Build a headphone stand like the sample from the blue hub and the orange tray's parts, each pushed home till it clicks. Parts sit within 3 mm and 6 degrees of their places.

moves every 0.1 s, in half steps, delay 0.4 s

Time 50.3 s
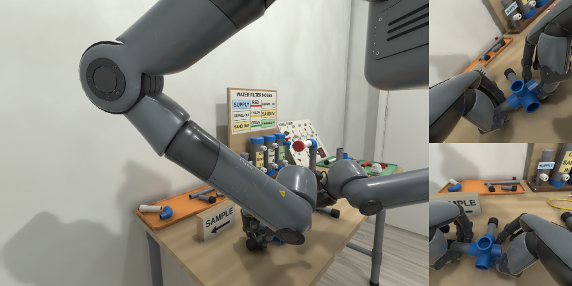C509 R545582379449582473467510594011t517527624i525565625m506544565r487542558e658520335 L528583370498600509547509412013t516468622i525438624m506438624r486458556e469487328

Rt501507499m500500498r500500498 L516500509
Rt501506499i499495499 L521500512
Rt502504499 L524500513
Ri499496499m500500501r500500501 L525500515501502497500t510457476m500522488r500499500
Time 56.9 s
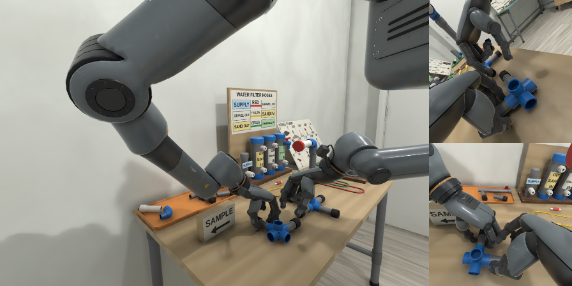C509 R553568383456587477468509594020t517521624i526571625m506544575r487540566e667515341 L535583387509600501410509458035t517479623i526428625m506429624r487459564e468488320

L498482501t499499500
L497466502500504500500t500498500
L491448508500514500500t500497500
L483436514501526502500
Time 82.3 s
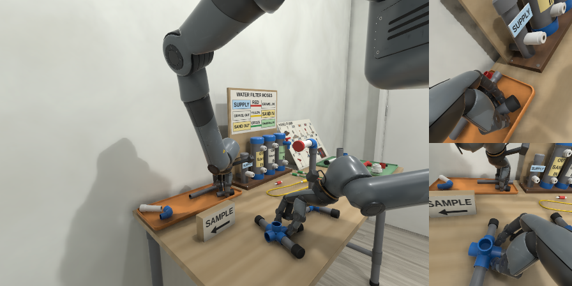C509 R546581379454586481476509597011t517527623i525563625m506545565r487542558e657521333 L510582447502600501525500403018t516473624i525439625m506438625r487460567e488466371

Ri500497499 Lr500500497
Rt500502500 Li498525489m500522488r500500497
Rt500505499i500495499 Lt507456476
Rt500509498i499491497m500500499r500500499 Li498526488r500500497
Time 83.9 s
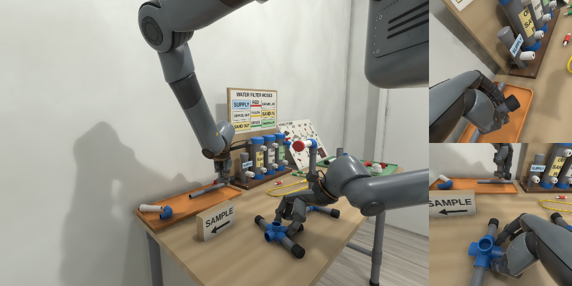C509 R546581379454586481476509597010t517527623i525564625m506544565r487542559e657521333 L511564440501600502497502400013t516470623i525440625m506440624r487458557e476452362

L504486446500558500500
Rt501505499i500495499 L505490448500558500500
Rm500500501r500500501 L505492448500558500500
Rt501504499i500496499 L506494449500558500500
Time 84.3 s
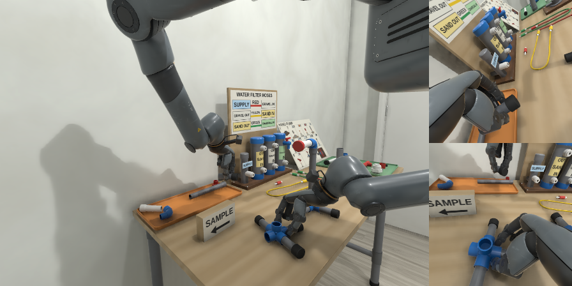C509 R546581379454586481476509597010t516527623i525563625m506544564r487542557e658522333 L512558428501600502455502411013t516470623i525440625m506440624r486457556e468453349

Rm500500502r500499502 L508498448499558498500
Rt500503500i500497500m500500503r500499502 L508500448500558500500
Ri500496499r500499502 L508502448500558500500
Rt500505500i500495499 L508502448498558501500
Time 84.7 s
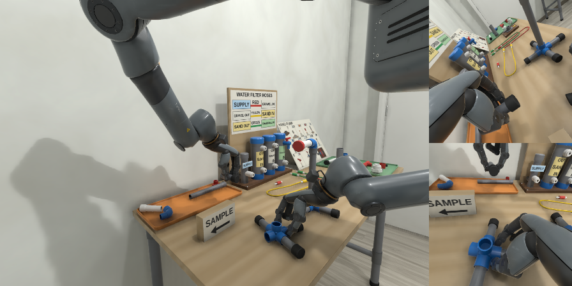C509 R546581379454586481476509597011t517527623i525564625m506544565r487542558e658522333 L513556417502600502421503438013t516470623i525440625m506440624r486457556e464455340

Rt500504499i500496499 L508506448498558501500
Rt500503499i500497499m500500501r500500501 L506508449500558500500
Rt500502499i500498499 L505510448500558500500
Rm500499502r500500502 L507512447498558501500
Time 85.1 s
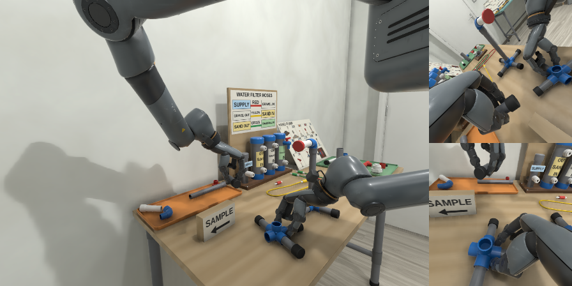C509 R546581379454586481476509597011t517527624i525564625m506544568r487541560e658522333 L515556406502600502403503477013t516470623i525440625m506440624r486457556e463456339

Rm500499502 L508514448498558501500
Rt500506499i499494499 L509516450500558500500
Rt500510498i499490497m500500499r500500499 L508520448500558500500
Rt501514497i499487496m500500497r500500497 L510524447499558503500
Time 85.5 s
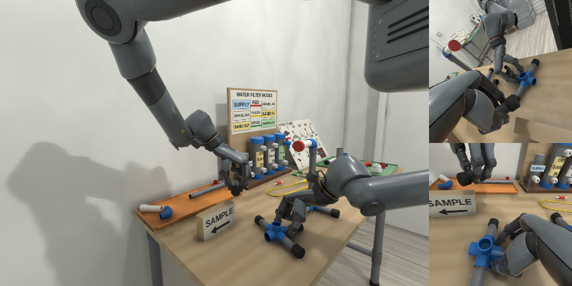C509 R546581379454586481476509597011t517526623i525564625m506544569r487541561e658522333 L516557395503600502402502521013t516470623i525440625m506440624r486457556e464456340

Rt501511498i499489497 L510528447499558503500
Rt501509498i499492498m500500497r500500497 L508534448501558502500
Rt501506499i500494499m500500497 L509544453500554500500e517522527
Rt501505499i500495499m500501498r500501498 L510554459498546501500e521530530
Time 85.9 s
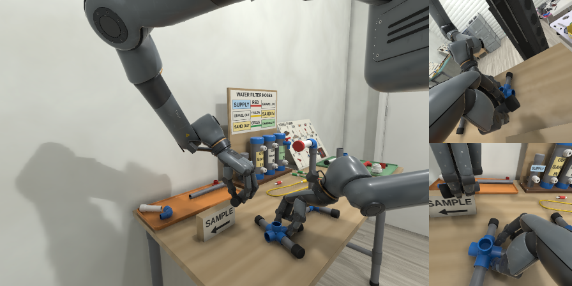C509 R546581379454586481476509597009t516527623i525563625m506543569r487541561e658522333 L518562383503600502420501560013t516470623i525440625m506440624r486457556e465459344

Rt501503499i500496499r500501500 L513558466501536502500e522536528
Rt500502500i500497499m500500502r500500501 L515556475501522502500e519536521
Ri500498499m500500503r500499503 L514546485500512500500e517530517
Rt500502500m500500504r500499503 L510532490t509456476i498526487
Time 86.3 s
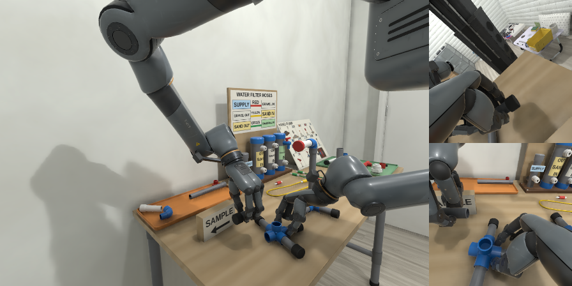C509 R546581379454586481476509597010t517527623i525564625m506544565r487541558e657521333 L519571373504600501450501587013t516470623i525440625m506440624r486457556e469464349

Ri500498500m500500503r500500503 L508516497
Rm500500503r500500503 L503506498
Rt500503499
Rt500502499i500497499 L500500500
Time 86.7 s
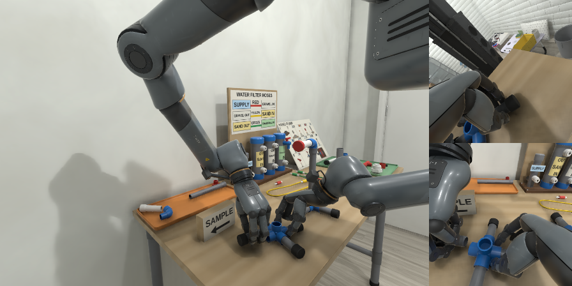C509 R546581379454586481476509597011t516526624i525564625m506544568r487541560e657521333 L522581369504600501461500592013t516470623i525440625m506440624r486457556e473470353

hold
Rt500501500i500498499
Rt500503500i500497499m500500501 L503500501499500503500
Rt501507499i500493498m500500499r500500499 L504500499497500507500
Rt501511498i499490497m500500497r500500497 L507500500496502508500
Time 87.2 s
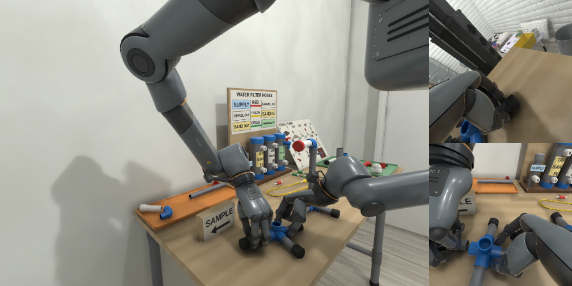C509 R546581379454587481476509597011t517526623i525565625m506544571r487541563e657521333 L523582369503600501461500592013t517470623i525440625m506440624r486457556e473471353

Rt501509498 L510500500497502507500
Rt501508498i500492498m500500497r500500497 L512500504
Rt501507498m500500497r500501497 L513500505
Rt501506499i500493499m500500497 L513502505501500497500
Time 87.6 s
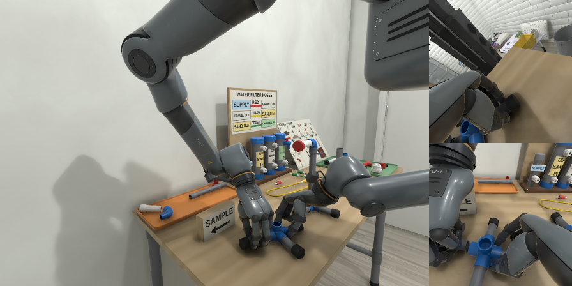C509 R546581379454587481476509597011t517527623i525564625m506544571r487541563e657521333 L523582369500600500461500592013t517470623i525440625m506440624r486457556e474471354

L513502505
Rt501505499i500495498 L512500506502500496500
Rt501504499i500496498m500500501r500500501 L506500505502500496500
Rt501503499i500497499m500500502r500500502
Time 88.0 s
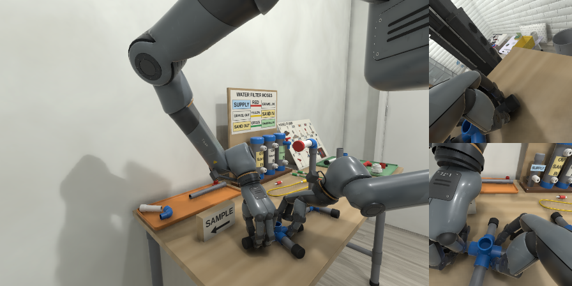C509 R546581379454587481476509597010t516527623i525564625m506544566r487542558e657521333 L526582369499600499461500592013t517470623i525440625m506440624r486457556e476472356

Ri500496499m500500503r500499503 L500500500
Rt500507498i499492498
Rt501512497i499487496m500501500r500500499
Rm500500498 L503500501
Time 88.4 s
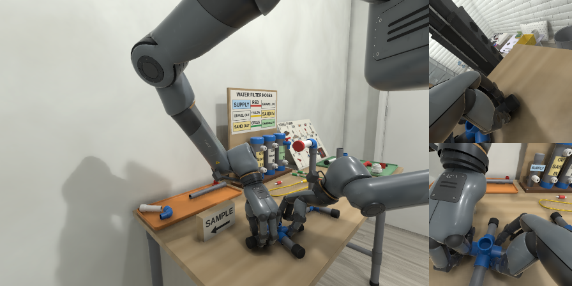C509 R546581379454587481476509597011t517527623i525565625m506544566r487542558e657521333 L528583370501600500461500592013t517470623i525440625m506440624r486457556e476473356

Rm500500497r500501497 L507500503
Rt501510498i499489497m500500497 L511500505
Rt501508499i499492498r500501498 L517500507
R499500498i499491498m500501498 L524498510
L526498513t506456476
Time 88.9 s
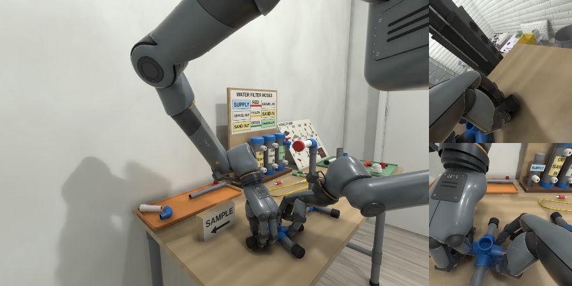C509 R546581379454587481476509597010t516527623i525564625m506544567r487542559e657521333 L528583370501600500462500592013t517470623i525440625m506440624r486457556e476473356

Ri499493498 L525498515
Rt503506499i500494499 L522498514
Rt503504499i500496499m500499501r500499500 L515498511t505456475i498525488
Rt503503499i500497499m500499503r500499502 L508498509
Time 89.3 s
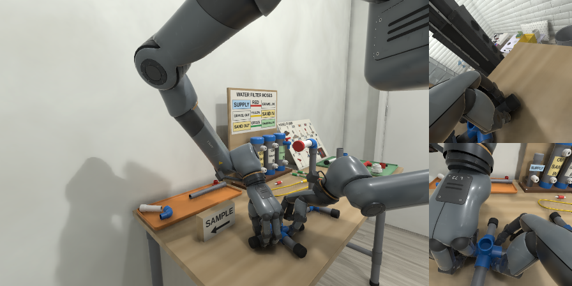C509 R547581379455587481477509597010t515527623i525563625m506545564r486543557e658521333 L530583371500600500462500592013t519470623i525440625m506440624r486457556e478474358

Ri500498500m500499504r500499503 L501498504
Rm500500504r500499503 L489498498
Rt502505500i499494499m500500503r500499503 L482498495
Rm500500501r500500501 L481498494
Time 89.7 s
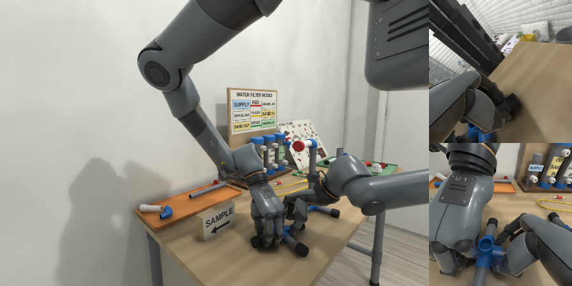C509 R548581379455587481477509597011t515527623i525563625m506545564r486543557e658521333 L531583371500600499462500592013t519469623i525439625m506440624r486457556e478475358

Rt501504500i500494498m500500499r500500499 L485500493
Rt500503499i499496498m500500499r500500499
Ri500497499m500500501r500500501
Rt499502499
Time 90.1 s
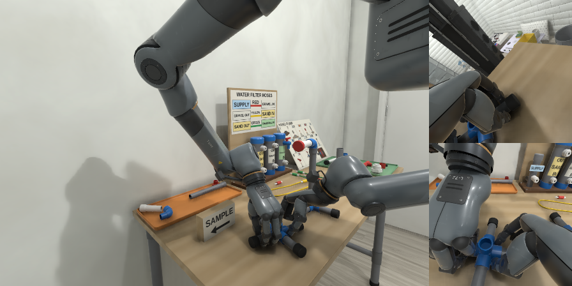C509 R546581379454587481476509597011t517527623i525565625m506544568r487541561e657521333 L529583371501600500462500592013t517469623i525440625m506440624r486457556e476473356

Rt500504499i500495499m500500502r500500502
Rt500508499i499492498m500500499r500500499 Lt505471489i499516494m500515493
Rm500500498 L499500498t501495499i500503499m500503499
Rt500507499i500493498m500500497r500501497 L500500500t500501500i500499500m500499500
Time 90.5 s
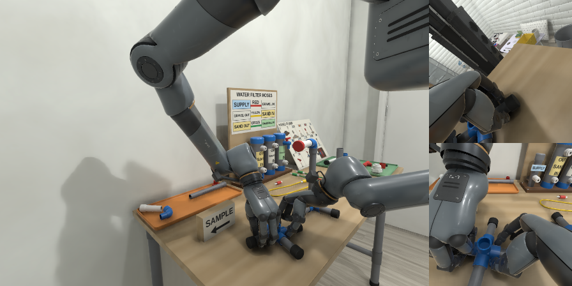C509 R546581378454586480476509597012t518526623i525565625m506544568r487541560e657521333 L528583370501600500462500592013t517469623i525440625m506440624r486457556e476473356

Rt500505499i500495499 L503500501t500501500i500498500
Rt500503499i500496499r500500499 L504500502t500501500i500498500m500498500
Ri500497499m500500501r500499502 L504498502t500501500i500498500m500498500
Rt500502499m500500503r500499503 L504494502t500505500i501493500m500492500r500501503
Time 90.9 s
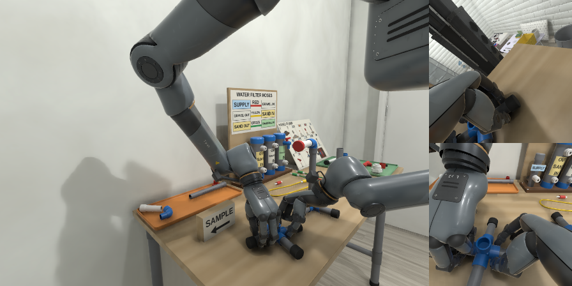C509 R546581378454587480476509597011t517527624i525564625m506544567r487542560e657521333 L528583370501600500461500592017t517472623i525439625m506439625r486457556e476473356

Ri500498500 L503482501t500507500i501491500m500491500r500501505
Rt500504499i500497499m500500503r500500502 L497468502500496500500t500505500i501493500r500501505
Rt500508499i499493498m500500501r500500501 L485454510503488501500t500502500m500497500r500501506
Rm500500498r500501498 L472446519506478501500r500501505
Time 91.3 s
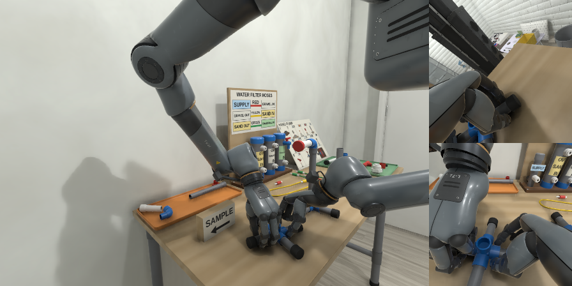C509 R546581378454587480476509597012t517526623i525564625m506544568r487541561e657521333 L528582371501600500461500592026t517475623i525433625m506433625r487458558e476473356

Rt500508498i499492498m500500497 L460444530510464500500r500501504
Rt500507498i499493498m500500497r500500497 L449448538513454501500t500499500
Rt500505499i499495499m500500497r500500498 L443452544513448501500
Rm500500499r500500499 L444458549512444499500
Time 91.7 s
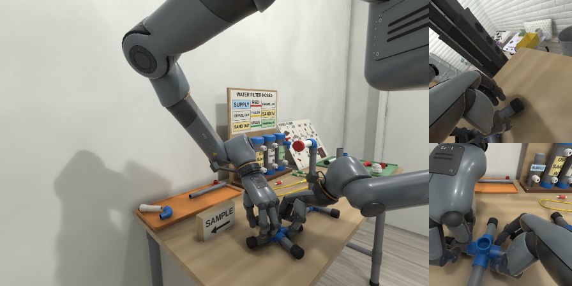C509 R546581378454587481476509597011t517527623i525564625m506544569r487541561e657521333 L525573373500600503453498588034t517479623i526428625m506428625r487459564e471466352

Rt501504499r500500501 L446460552512444496500
Rt501503499i500496499m500500502 L448464555512444496500
Ri500497499m500500503r500500502 L453470559511444495500
Rt500503500m500500503r500499502 L458474563511444495500
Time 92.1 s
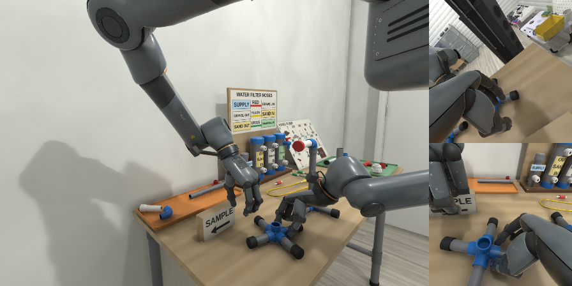C509 R546581378454587481476509597011t516526623i525564625m506544566r487542558e657521333 L514562383497599512424490564033t517478623i526428625m506428625r487460566e464456341

Rt500505500i500496499r500499502 L465478568511444495500
Rt500508499i499493498 L469484575510444493500
Rm500500498r500501498 L476490578510444493500
Rt501505499i500495499m500500497 L482498583510444493500
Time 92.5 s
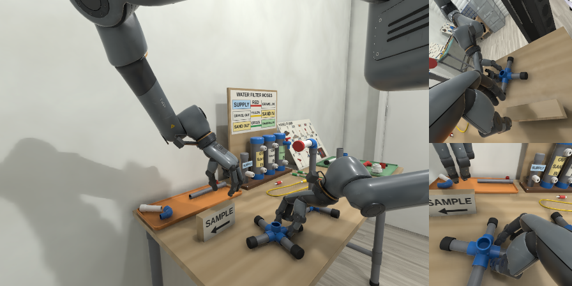C509 R546581378454587481476509597012t517526623i525564625m506544568r487541560e657521333 L504555396494598518404490525033t517478623i526428625m506428625r487460566e462451334

Rt501504499i500496499m500500498 L488504588510444493500e506520523
Rt501503499i500497499m500500501r500500501 L495508594508444494500e511524536
Rt500502499 L501512599508444494500
Ri500498500m500500503r500499503 L506520603507444493500
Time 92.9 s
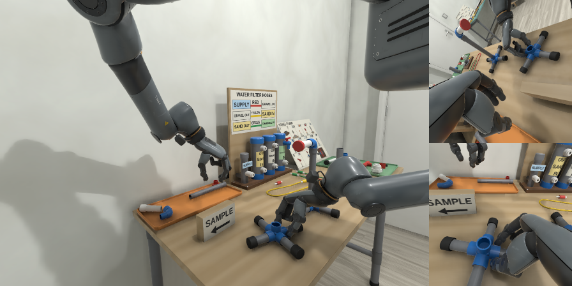C509 R546581378454587481476509597011t516527624i525564625m506544567r487542560e657521333 L498553413491597521402495482033t517478623i526428625m506428625r487460566e462452334

Rt501504499i500496499 L510524610507442493500
Rt501509499i499492498m500500501r500499500 L514528612508442494500
Rt501509498i499491497m500500497r500501498 L521530614507444495500
Rr500500497 L523532611505446494500
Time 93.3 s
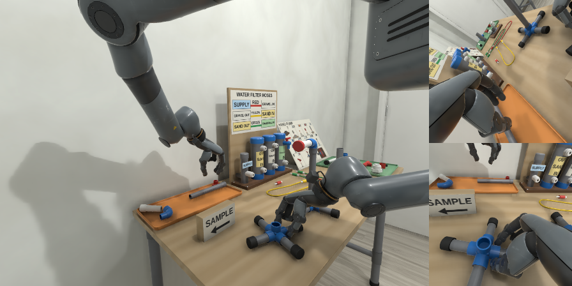C509 R546581378454587481476509597012t517526623i525565625m506544568r487541561e657521333 L497555435487597521418501443033t517478623i526428625m506428625r487460566e466459343

Rt501506499i500494499m500500497 L524530605507450495500
Rt501505499i500495499r500501498 L522528587505458497500
Rr500501499 L516516562504472499500
Rt501504499i500496499r500501500 L512508538503484501500
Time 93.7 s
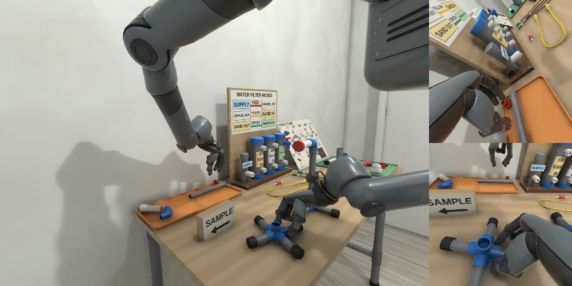C509 R546581378454587481476509597010t516527623i525564625m506544567r487541560e657521333 L500562459484597517450507414033t517478623i526428625m506428625r487460566e477466361

Rt500503499i500497499m500500502r500499502 L507504517
Ri500498499m500500503r500499503 L503500505501498502500
Rt500502500m500500503r500499503
Rt501505499i500496499m500500502
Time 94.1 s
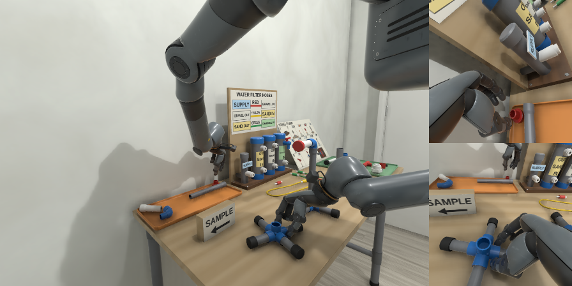C509 R546581378454587481476509597011t517526623i525564625m506544566r487542559e657521333 L503566474482597515472510405033t517478623i526428625m506428625r487460566e491470372

Rt501509498i499492498 L502504499t500499500i500502499m500502499
Rt501513497i499488496m500500498r500501498 L500510500t500494499i500505499m500504499r500500499
Ri499489497m500500497 L498518501t500499500i500502500m500501500r500500501
Rt501510498i499490497r500500497 L497528502t501494499i500503500m500503499r500500499
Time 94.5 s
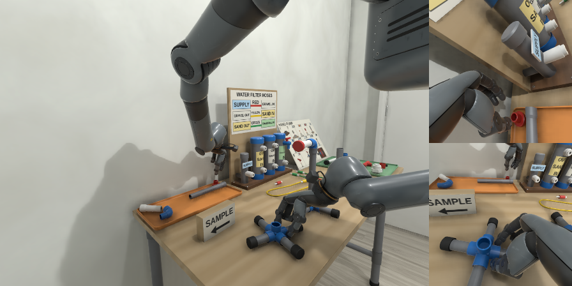C509 R546581378454587481476509597012t516526623i525564625m506544569r487541561e657521333 L503566474481597516472510404033t517478623i526428625m506428625r487460566e492469373

Rm500500497r500501497 L497536502t500502500i500498500m500499500r500500501
Rt502508499i500492498m500500497 L493538505
Rt502506499i500494499m500501498 L493536505t500503501
Ri500495499 L495530503
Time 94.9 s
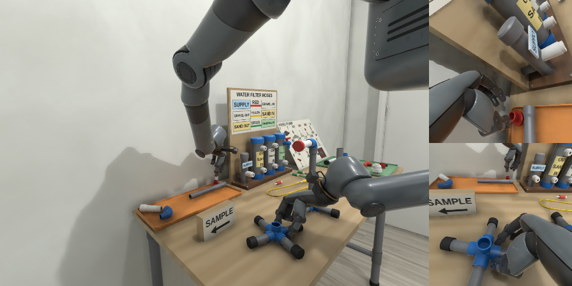C509 R546581378454587481476509597010t516527623i525564625m506544567r487542559e657521333 L503570474481597516472510404027t517475623i525432625m506431624r487460566e494474373

Rt501504499i500496499m500500501r500500501 L497522502
Rt501503499i500497499m500499503r500499502 L497512502
Rm500499504r500499503 L498506501
Rt501502500i500498500m500500504r500499503 L500502500
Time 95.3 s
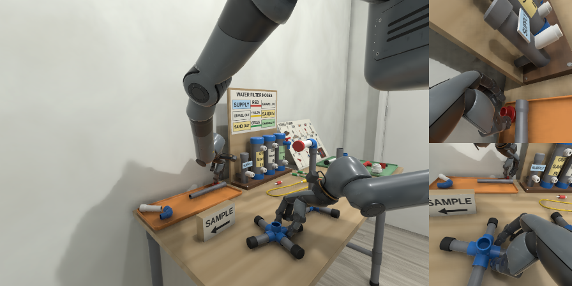C509 R546581378454587481476509597011t517527623i525564625m506545564r486543557e657521333 L502578475481597516472510405030t517476624i526430624m506430624r487460567e500485371

Rt501504499i500497499m500500503r500499503
Rt501506499i500495499m500500501
Rt501504499i500496499r500500501
Rt501505499 Lt500495500i500503500m500504500
